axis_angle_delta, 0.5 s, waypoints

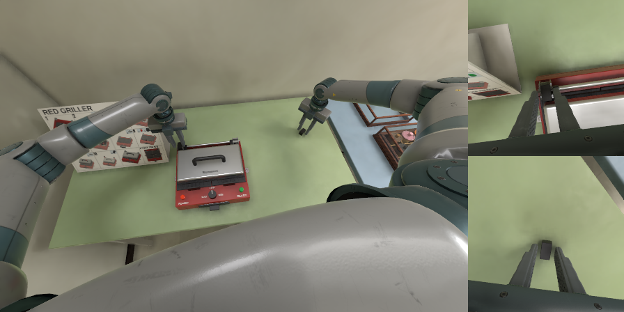R 545 -546 29, 0 0 -100, -88 -48 0, 34. L 602 69 116, 0 0 -100, -19 -98 0, 29. Base. Camera 119 -24 778, 46 -15 -87, -32 -95 0

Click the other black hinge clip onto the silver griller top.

right position: 0.0 0.0 0.0; rotation: -0.16 -0.21 0.96 0.5; gripper: 0.0
left position: -4.8 6.8 4.8; rotation: 0.36 -0.16 -0.92 0.6
base: 0.0 0.0 0.0
